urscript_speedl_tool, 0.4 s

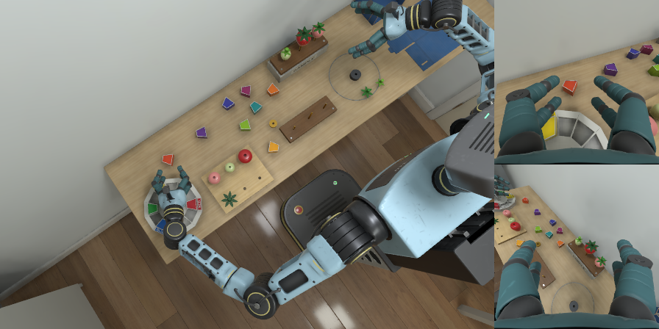R 319 865 557, -80 59 14, 6 -14 99, 112, tips 19 -66 131, 19 66 131, -19 66 131, -19 -66 131. L -236 1102 179, -18 45 88, 98 0 20, 48, tips 19 32 131, 19 -32 131, -19 -32 131, -19 31 131. Base. Camera 1213, 1 98 19, 100 -1 0

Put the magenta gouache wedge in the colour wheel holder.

speedl(in_tool([0.000, 0.000, 0.000, 0.00, 0.00, 0.00]), a=5) # right
rq_move(0) # right
set_thumb([0.000, 0.000, 0.000]) # right
set_index([0.000, 0.000, 0.000]) # right
set_middle([0.000, 0.000, 0.000]) # right
set_ring([0.000, 0.000, 0.000]) # right
speedl(in_tool([0.087, 0.197, 0.170, -0.15, -0.10, 0.09]), a=5) # left
rq_move(146) # left
set_thumb([0.000, 0.000, 0.000]) # left
set_index([0.000, 0.000, 0.000]) # left
set_middle([0.000, 0.000, 0.000]) # left
set_ring([0.000, 0.000, 0.000]) # left
set_base([0.000, 0.000, 0.000])
